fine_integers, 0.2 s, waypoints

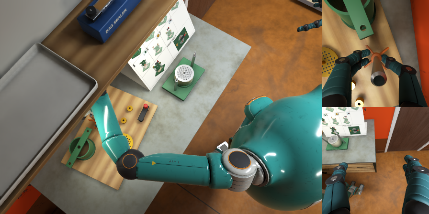R 319 -375 313, 66 25 -71, 35 -94 0, 126, tips 0 -75 146, 12 74 147, -12 74 147. L 540 533 56, -4 33 -94, 100 9 0, 25, tips 0 21 146, 12 -19 147, -12 -22 147. Base. Camera 159 435 1048, 25 -17 -95, -58 -81 -1
31940,-37481,31276,-27377,-4849,-11354,12610,0,-7493,14557,1152,7372,14671,-1151,7372,14670,53980,53259,5606,-19335,-21215,-3247,2451,0,2084,14553,1152,-1941,14665,-1151,-2212,14679,0,0,0

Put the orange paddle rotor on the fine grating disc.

31994,-37428,31247,-27295,-4951,-11317,12610,0,-7487,14560,1151,7360,14675,-1152,7360,14675,53953,53283,5893,-19324,-21213,-3246,955,0,1482,14352,1152,-1442,14465,-1152,-1714,14526,-10,-9,7
